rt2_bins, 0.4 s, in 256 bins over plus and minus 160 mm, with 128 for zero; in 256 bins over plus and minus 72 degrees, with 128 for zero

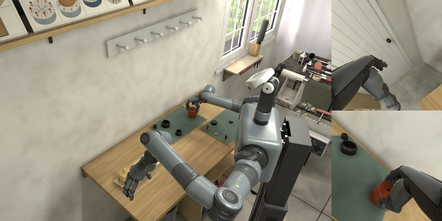R 417 -604 947, -1 0 -100, 91 -40 -1, 51, tips 17 13 123, 27 81 125, 6 80 125, -14 43 56. L 507 339 1230, 0 -1 -100, -56 -83 1, 96, tips 17 13 122, 29 -106 123, 6 -107 125, -18 -107 121. Camera 236 1042 2169, 18 -78 -60, -97 -24 2

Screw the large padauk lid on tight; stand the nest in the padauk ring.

0 127 127 129 128 128 207 160 128 128 128 128 128 128 128 128 128 128 128 128 128 128 128 128 128 128 0 128 128 128 128 128 128 128 128 128 128 128 128
